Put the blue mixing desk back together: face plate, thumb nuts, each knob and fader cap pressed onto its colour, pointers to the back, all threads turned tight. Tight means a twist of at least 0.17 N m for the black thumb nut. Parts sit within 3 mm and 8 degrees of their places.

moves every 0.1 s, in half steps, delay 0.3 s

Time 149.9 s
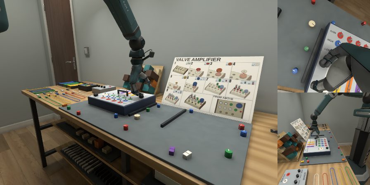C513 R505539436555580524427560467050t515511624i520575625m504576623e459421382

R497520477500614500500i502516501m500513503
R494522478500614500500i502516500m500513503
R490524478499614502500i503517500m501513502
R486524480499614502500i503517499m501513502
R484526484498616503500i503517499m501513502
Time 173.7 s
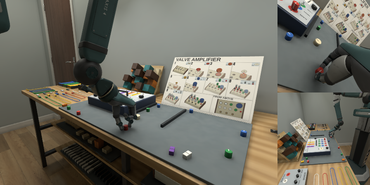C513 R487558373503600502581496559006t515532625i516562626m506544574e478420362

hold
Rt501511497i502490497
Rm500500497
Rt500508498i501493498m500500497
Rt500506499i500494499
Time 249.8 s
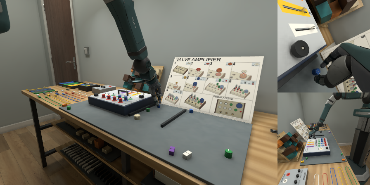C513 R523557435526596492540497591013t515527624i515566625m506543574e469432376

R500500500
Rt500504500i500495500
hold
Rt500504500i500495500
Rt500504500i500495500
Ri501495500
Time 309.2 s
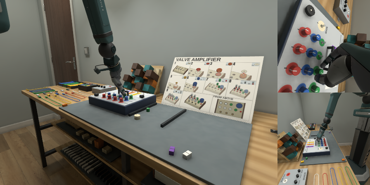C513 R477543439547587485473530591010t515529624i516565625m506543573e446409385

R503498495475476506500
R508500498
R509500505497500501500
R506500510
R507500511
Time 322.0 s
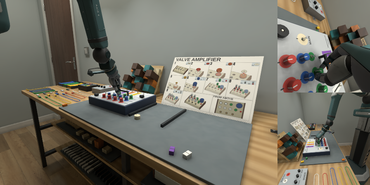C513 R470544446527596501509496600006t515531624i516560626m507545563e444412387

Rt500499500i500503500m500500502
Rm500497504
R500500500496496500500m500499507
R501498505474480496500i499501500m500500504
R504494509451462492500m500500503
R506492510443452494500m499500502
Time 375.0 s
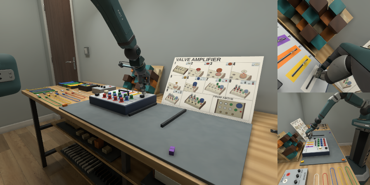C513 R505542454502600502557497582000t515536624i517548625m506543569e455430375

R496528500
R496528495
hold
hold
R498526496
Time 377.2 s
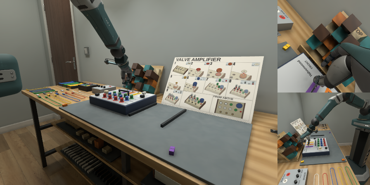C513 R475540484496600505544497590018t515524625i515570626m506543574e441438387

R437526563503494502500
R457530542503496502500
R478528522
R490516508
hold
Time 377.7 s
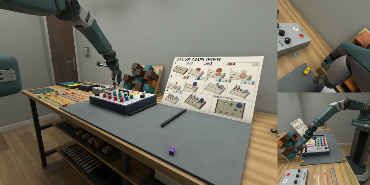C513 R456545503492600506537497593018t515524625i515570626m506543574e433455395

hold
R501500498500500500500
R501504498
R500522500
R502542501500498500500
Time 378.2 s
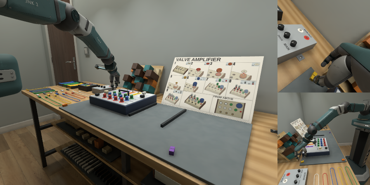C513 R453548506492599507536496593018t515524625i515570626m506543574e431461396

R502548501
R500542500
R500524500500500500500
hold
hold
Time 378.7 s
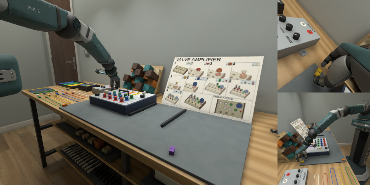C513 R453558506492599507536496593018t515524625i515570626m506543574e432470396

Rt500506500i500494500
hold
Ri500494500
Rt500506500i501494500
Rt500506500i501494500
Rt500503499i500498499
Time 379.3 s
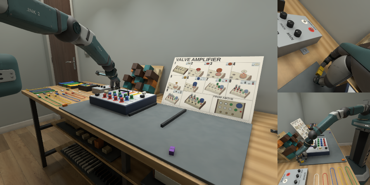C513 R453558506492599507536497593014t515526625i515566626m506543574e432471396

Rt500507498i500495498m500500499
Rt501510497i501492497m500500497
hold
R500502500m500500497
Rm500500497
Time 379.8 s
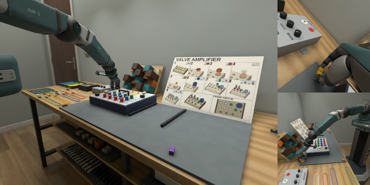C513 R453558506492599506536497593011t515527625i515563626m506543574e432471396

Ri501492498m500500497
Rm500500497
hold
Rm500500497
hold
hold
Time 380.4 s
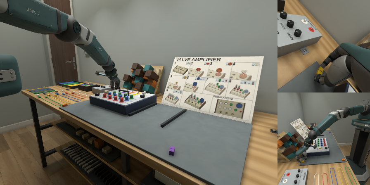C513 R453558506492599507536497593010t515528625i516562625m507544567e432471396

Rm500500497
R500498500
R503482499
R505462496m500501499
R517444482500502500500
R534440466500506500500
R551450449500510500500
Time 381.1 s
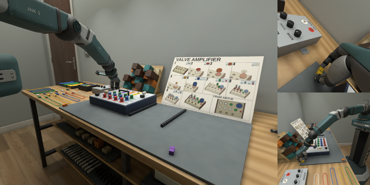C513 R454556506492599507536496593010t516528625i516562626m507544564e432466396

R562462434500512500500
R570472425500514500500
R573480422498514499500
R575484423497514501500
R575484423497516501500
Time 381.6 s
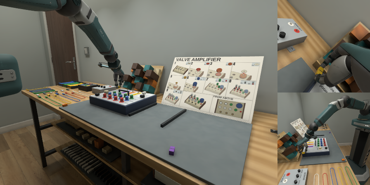C513 R466543493493599508543496590010t516528625i516562626m507545563e438443390

R575486423500516500500
R575488423500516500500
R569496429498514499500
R561504439498512499500
R542514460498508499500
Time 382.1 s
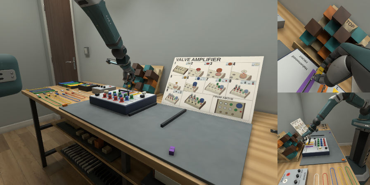C513 R483539474494599509554496584010t516528625i516562626m507545563e445432382

R522520478499504502500
R510516492500502500500
hold
hold
hold
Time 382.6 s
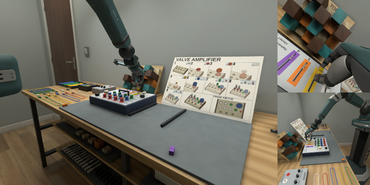C513 R496541461495599509562496578010t516528625i516562626m507545563e451429377

R502502501
R502506501
R503508499
R500510500
R500512500
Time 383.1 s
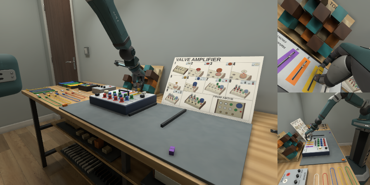C513 R497542461495599509562496578010t516528625i516562626m507545563e451429377

R500510500
R500508500
hold
R500506500
hold
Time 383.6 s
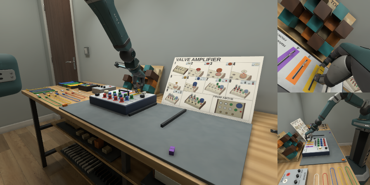C513 R497544461495599509562496578010t516528625i516562625m507545563e451431378

R500502500
R500488500
R500476500
R500480500
hold
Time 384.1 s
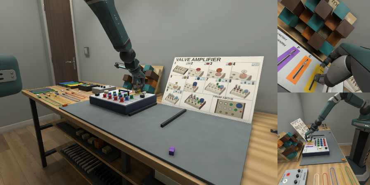C513 R497544461495599509562496578010t516528625i516562626m507545563e452431378

hold
hold
R500508500
R500514500
R500516500
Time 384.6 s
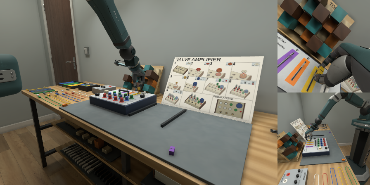C513 R497541461495599509562496578010t516528625i516562626m507545563e451429377

R500514500
R500512500
R500508500
R500504500
hold
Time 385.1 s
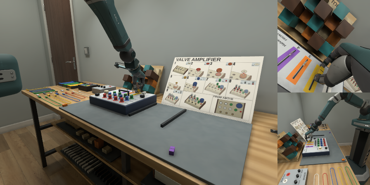C513 R497545461495599509562496578010t516528625i516562626m507545563e452432378

hold
Rt500504499i500496499
Rt501500500i500499500
Rt500498500i500502500
Rt500496500i500504500
Rt499495500i500507500m500500502
Rm500499505
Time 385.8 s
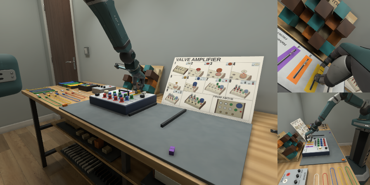C513 R497545461495599509562496578011t516527625i515563626m507545563e452432379

Rt499500500i500503500m500500506
Rt500501500m500500506
R500498500m500500506
R500494500m500500502
R500486500m499500502
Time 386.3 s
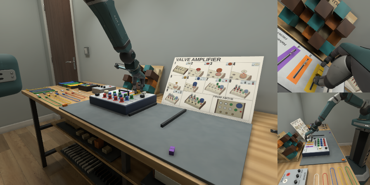C513 R497545461495599509562496578019t515522625i515570626m507544567e452432379

R500482500m499500502
R500482500
R500488500
Rm500500501
hold
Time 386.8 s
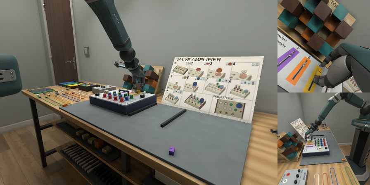C513 R497542461495599509562496578018t515524625i515570626m506544573e451430378

hold
R500498500498498499500t500506500i500494500
hold
R500498500497496498500t500506500i500494500
R500500500495494497500t500505500i500493500
R499500502496492495500t500505500i500493500
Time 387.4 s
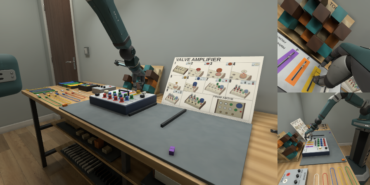C513 R497541461495600509562496578017t515525625i515569626m506544574e451429377

R497500501496492495500t500505500i501493500
R498498499496492495500t500505500i501493500
R500498500496492495500t500505500i501493500
R500500500495492497500t500505500i501494499
R499500502495494497500t499506500
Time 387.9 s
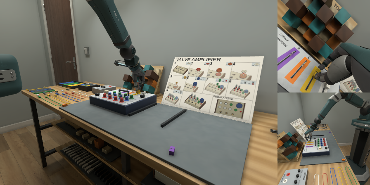C513 R497541461498600505557497582003t516533625i516558626m506544574e451429378

R499502502t499506500
R500504500t500504499i500499500
R500510500i499501500
R500514500
R498516499500500500500t501509497i501493498m500500499
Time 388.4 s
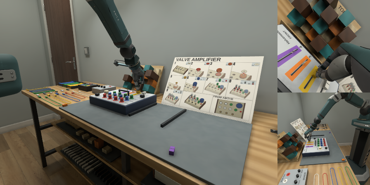C513 R497541461501600501552499585000t515539626i517550625m506544574e451430378

R499522497t501514496i502488496m500500497
R499526497t502516494i503485494
R500528500m500500497
R500528500t501512496i501489496m500500497
R498528499t502515495i500487495m500500497
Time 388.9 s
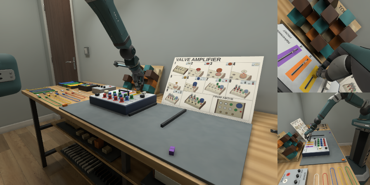C513 R497542461501600502552498585000t515540625i517551625m506544573e451431378

R499528497m500500497
R502528497t502510497i501491497m500500497
R505528499t502508498i499493498m500500497
R506528501
R502528504t501507498i500494498m501500500
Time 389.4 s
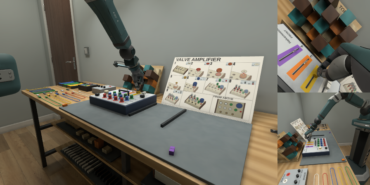C513 R496542461501600502552498585000t514542624i519550625m506544568e451431378

R501528503t500502499i500501500m500500503
R500528500t501501499m500500505
R500528496t501503499i500500499m500500505
Rt501504498m500500504
Rt501506498i501497499m500500502
